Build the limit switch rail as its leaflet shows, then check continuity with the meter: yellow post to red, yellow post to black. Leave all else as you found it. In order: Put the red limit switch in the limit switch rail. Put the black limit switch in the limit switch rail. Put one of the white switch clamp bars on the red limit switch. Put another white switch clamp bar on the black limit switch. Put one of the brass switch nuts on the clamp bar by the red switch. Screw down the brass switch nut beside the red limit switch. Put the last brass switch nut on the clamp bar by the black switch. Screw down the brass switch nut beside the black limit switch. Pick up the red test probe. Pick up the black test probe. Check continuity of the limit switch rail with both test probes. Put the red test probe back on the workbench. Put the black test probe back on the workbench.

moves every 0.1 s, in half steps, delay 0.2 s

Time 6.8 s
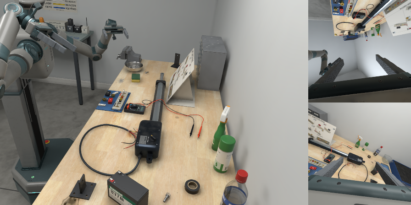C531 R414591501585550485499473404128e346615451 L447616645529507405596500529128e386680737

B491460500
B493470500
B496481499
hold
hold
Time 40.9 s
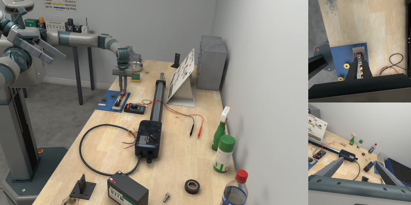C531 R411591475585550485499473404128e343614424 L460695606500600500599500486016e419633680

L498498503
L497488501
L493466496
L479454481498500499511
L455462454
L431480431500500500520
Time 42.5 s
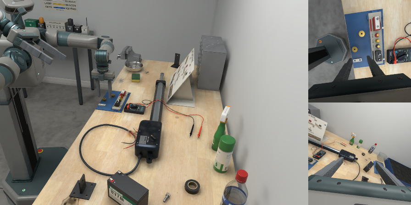C531 R411591475585550485499473404128e343614424 L434690577501600500599499486058e423632660

hold
hold
hold
L497516501499498502500
L497534501
L499550502
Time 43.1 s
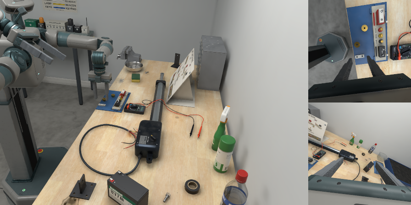C531 R411591475585550485499473404128e343614424 L430691573501600500599499486058e423632657

L499552502500498500500
L498544503
L497532501
L497518501
hold
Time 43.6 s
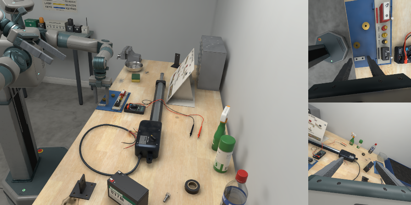C531 R411591475585550485499473404128e343614424 L430700572500600500599500488058e423638657

hold
L498500503500500500478
hold
hold
hold
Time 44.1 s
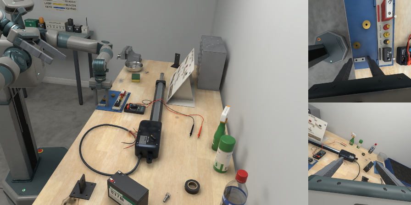C531 R411591475585550485499473404128e343614424 L430703572500600500599500488044e422639657

L497498501
L497498501500500500490
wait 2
L497470501
L499442502
L503422502501492498500
L508426502501482498500
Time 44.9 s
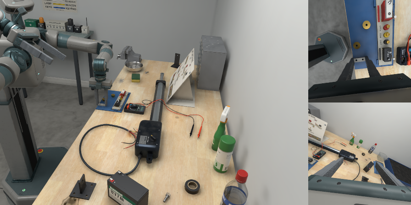C531 R411591475585550485499473404128e343614424 L430701572500600500599500488043e423639657

L520442502500458500500
L531464502500438500500
L543480502500418500500
L549492503501406498500
L552496502501400498500
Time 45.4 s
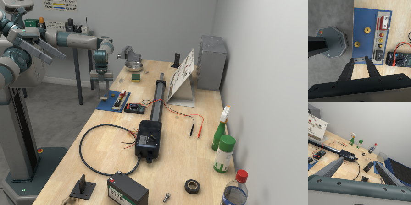C531 R411591475585550485499473404128e343614424 L434689572500600500599500512043e424631657

L552498502501396498500
L554498503499396497500
L554498503499398497500
L552500502498404499500
L547502502498414499500
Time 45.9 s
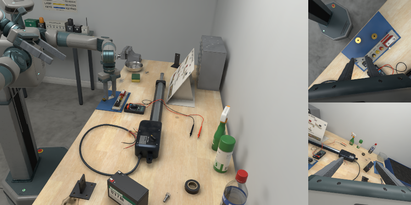C531 R411591475585550485499473404128e343614424 L444688572500600501572500569043e424631654

L541506501500430500500
L534508501501446498500
L522508501501466498500
hold
hold
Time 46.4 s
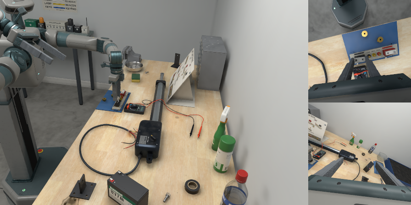C531 R411591475585550485499473404128e343614424 L454690572499600501520500598043e424631651

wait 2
L499498502
L499498502498500499500
L499500502
L499504502498498499500
L499508502
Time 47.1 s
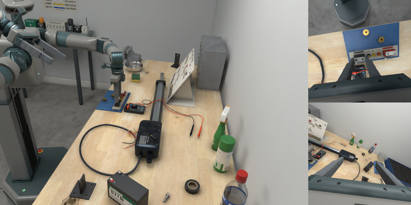C531 R411591475585550485499473404128e343614424 L456690572500600500515500599043e424632651

L497512501
L497512501
L497512501
L499512502
L499512502
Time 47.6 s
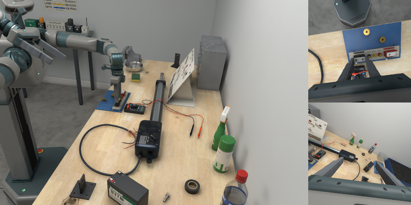C531 R411591475585550485499473404128e343614424 L456692572500600500515500599043e424633651

L498512503
L496514502
L496512502
hold
L497498501
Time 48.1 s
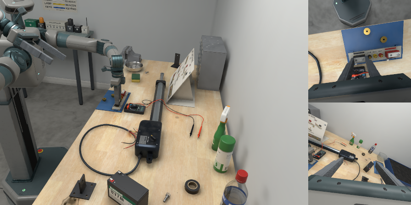C531 R411591475585550485499473404128e343614424 L456695572500600500515500599043e423634651

hold
hold
hold
hold
hold
L498498503500500500510
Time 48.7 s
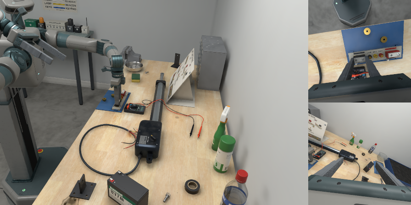C531 R411591475585550485499473404128e343614424 L456695572500600500515500599043e423635651

L498498503500500500507
hold
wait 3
L496492502
L496474507500496500500
L489456519500486500495
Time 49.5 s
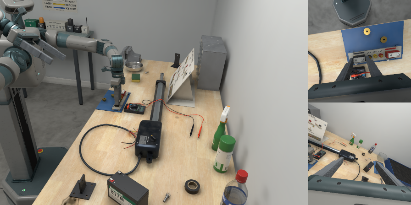C531 R411591475585550485499473404128e343614424 L456695572500600500515500599050e423635651

L478460550500460500500
L465474581500436500496
L456490604499418502500
L453496609499412502500
L457502600499420502500
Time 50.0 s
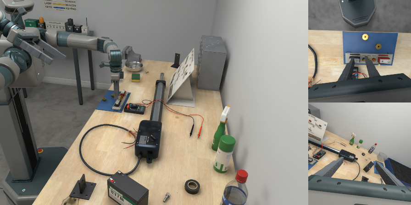C531 R411591475585550485499473404128e343614424 L453690578501600500497500600041e423632658

L460504585501432503500
L468508567502450501500
L477508549502466501497
L485506530
hold
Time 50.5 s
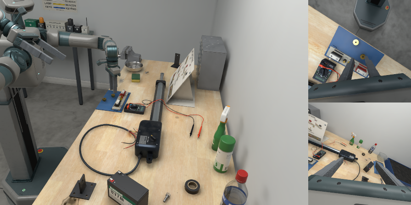C531 R411591475585550485499473404128e343614424 L445690598500600500445501584040e419636678

hold
L498500503
L499500502
hold
hold
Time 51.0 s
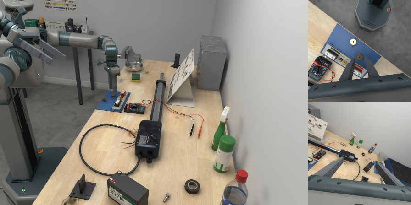C531 R411591475585550485499473404128e343614424 L444691601500600500441500581038e418636681

L497500501
L497514501
L497530501
L497542501500498500500
L499546502
L499538502
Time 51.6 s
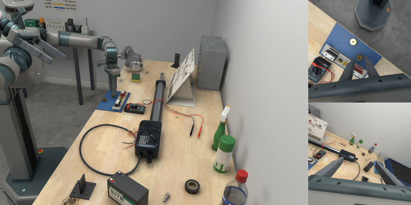C531 R411591475585550485499473404128e343614424 L444694601500600500441500581038e418638681

L497528501
hold
hold
hold
L498498503500500500478
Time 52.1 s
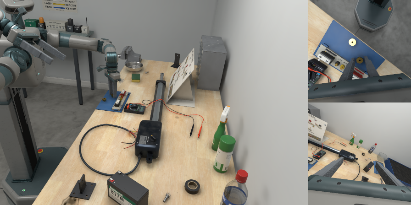C531 R411591475585550485499473404128e343614424 L444701601500600500440500580038e417642681

hold
hold
L499498502
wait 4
L497470501500500500490
L499440502
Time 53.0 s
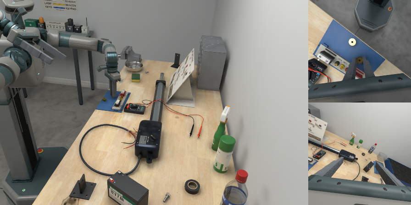C531 R411591475585550485499473404128e343614424 L444701601500600500440500580024e417642681

L502422504498492499500
L509424508498480499500e507442504
L524444514500454500500e505438507
L538464522500432500500
L550482526499412502500
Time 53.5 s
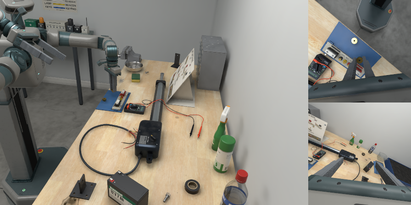C531 R411591475585550485499473404128e343614424 L445690601500600500435500576023e418636681

L556492530500402500500
L555498529500404500500
L551502527501414498500
L540506523499434497500
L531508518499454497500
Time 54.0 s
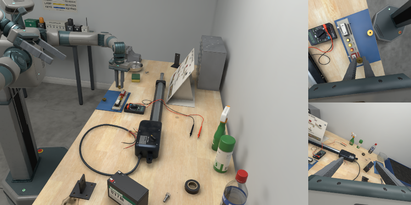C531 R412591475585550485499473404128e343614424 L455687606499600500405499531023e419630682

L518506513501474498500
L508504507500488500500
hold
hold
hold
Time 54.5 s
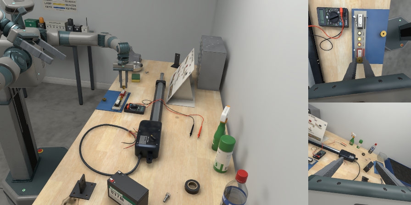C531 R411591475585550485499473404128e343614424 L461688609500600500400500499023e419631682

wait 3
L497502501
L496504500
L495508501
L496508502
L498510503
L499508502
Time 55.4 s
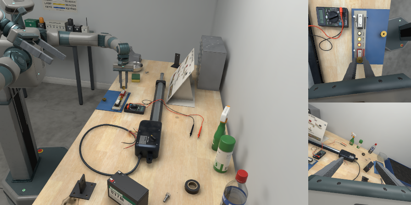C531 R411591475585550485499473404128e343614424 L461689609500600500400500498023e418632682

L497506501
L497498501
hold
hold
hold
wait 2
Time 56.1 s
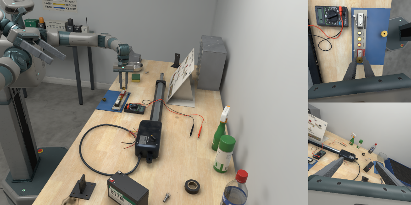C531 R412591475585550485499473404128e343614424 L461691609500600500400500498023e418632682

L496498502501548498500
L496498502501596498500
L496498502501634498500
L496498502500646500500
L496498502500650500500
L497498501500652500500
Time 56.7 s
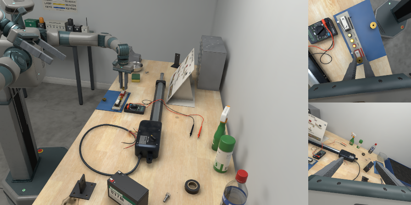C531 R411591475585550485499473404128e343614424 L461691609500600500412500547023e418632683

L497498501500652500500
L497498501500654500500
L497498501500654500500
L497498501500654500500
L497498501499652502500
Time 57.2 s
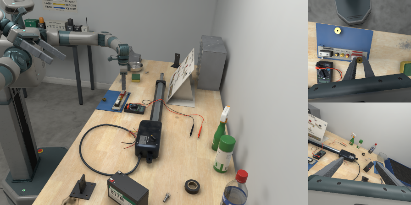C531 R411591475585550485499473404128e343614424 L461691609500600500499500600023e419630683

L497498501499652502500
L497498501499652502500
L497498501499652502500
L497498501499652502500
L497498501500654500500
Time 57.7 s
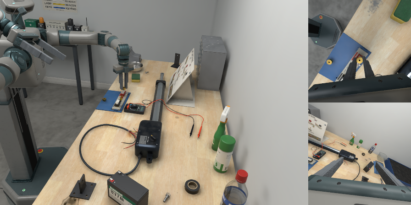C531 R411591475585550485499473404128e343614424 L461691609500600500582500558023e419629683

L497498501500654500500
L497498501500654500500
L497498501499652502500
L497498501499652502500
L497498501500652500500
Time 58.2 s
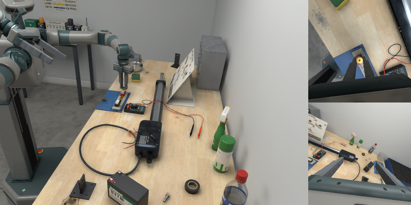C531 R411591475585550485499473404128e343614424 L461691609500600500590500456023e419627683

L497498501500652500500
L497498501500654500500
L497498501500654500500
L497498501500654500500
L497498501500644500500
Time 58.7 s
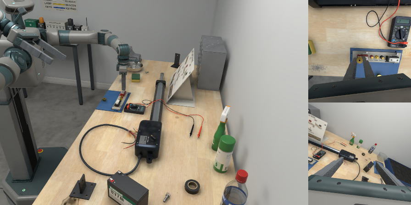C531 R411591475585550485499473404128e343614424 L461691609500600500493500400023e419627683

L496498502500604500500
L496498502500558500500
hold
hold
hold
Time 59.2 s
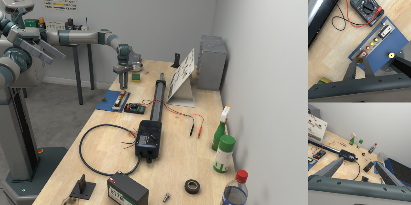C531 R411591475585550485499473404128e343614424 L461691609500600500425500433023e419626683

hold
L497498501500500500510
hold
hold
hold
L498498503500476500500
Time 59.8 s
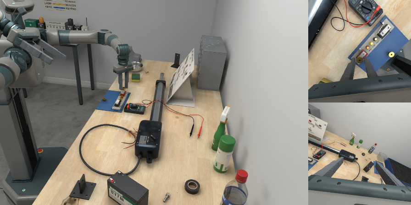C531 R411591475585550485499473404128e343614424 L461691609500600500425500434033e419626683

L496498502500432500500
L496498502500388500500
L497498501500364500500
L499498502500354500500
L499498502500352500500
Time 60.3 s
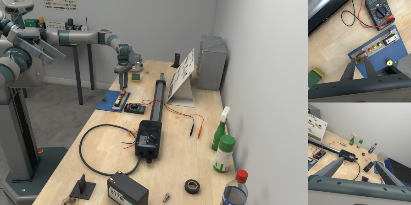C531 R411591475585550485499473404128e343614424 L461691609500600500446500416033e419626683

L498498503500352500500
L496498502500352500500
L496498502500352500500
L497498501500352500500
L497498501500352500500
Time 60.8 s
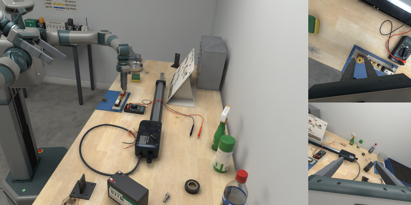C531 R411591475585550485499473404128e343614424 L461691609499600500554500416033e419627683

L497500501500352500500
L497500501500352500500
L497500501500352500500
L499498502500352500500
L499498502500352500500
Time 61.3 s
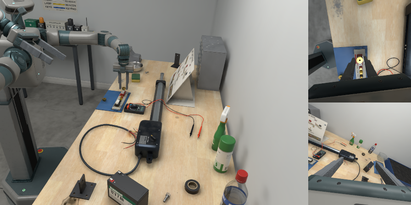C531 R411591475585550485499473404128e343614424 L461691609499600500600501504033e419629683

L499498502501352498500
L497498501501352498500
L497498501501352498500e500498500
L496498502500352500500
L498498503500352500500
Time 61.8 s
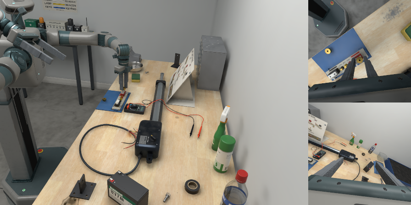C531 R411591475585550485499473404128e343614424 L461691609500600500547500588033e419630683

L499496502500352500500
L499498502500352500500
L497498501500352500500
L496498502500352500500
L496498502501352498500
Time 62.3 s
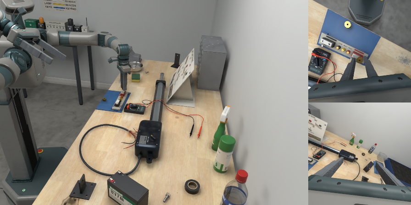C531 R411591475585550485499473404128e343614424 L461691609500600500447500585033e419630683

L498498503501352498500
L499498502500366500481
L497498501500408500500
hold
L497498501500484500500
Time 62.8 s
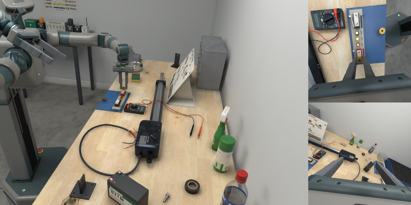C531 R411591475585550485499473404128e343614424 L461691609500600500400500501024e418632683

hold
hold
L497498501500514500500e500488500
L497498501500556500500e501472503
L497498501500600500500
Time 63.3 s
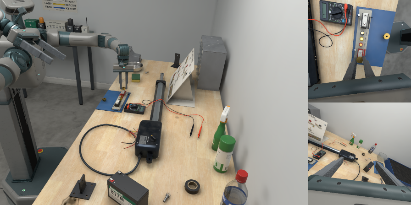C531 R411591475585550485499473404128e343614424 L461691609500600500401500488024e419632682

L497500501500630500500
L497500501500642500500
L497500501500646500500
L497500501500648500500
L497500501499648502500
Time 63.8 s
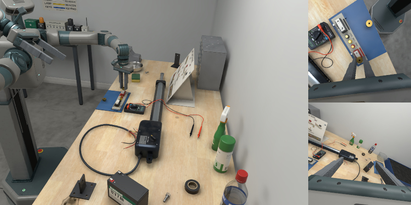C531 R411591475585550485499473404128e342614424 L461691609501600500418500558024e419628683

L497500501499648502500
L497500501500648500500
L497500501500650500500
L497500501500650500500
L497500501500650500500
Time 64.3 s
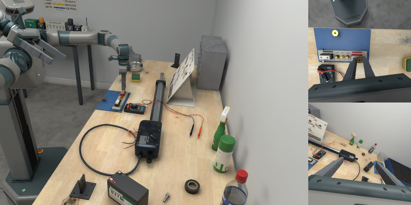C531 R411591475585550485499473404128e342614424 L461691609500600500508500600024e419628683

L497500501500648500500
L497500501500648500500e499492497
L496500502500648500500
L496500502500648500500
L496500502500648500500
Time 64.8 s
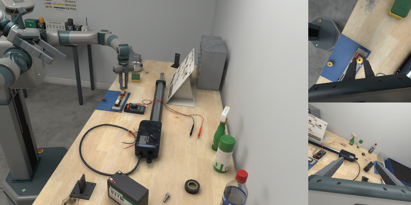C531 R411591475585550485499473404128e342614424 L461691609500600500586500552024e419627683

L496500502500648500500
L496500502500648500500
L497500501500648500500
L497500501500648500500
L497500501500648500500
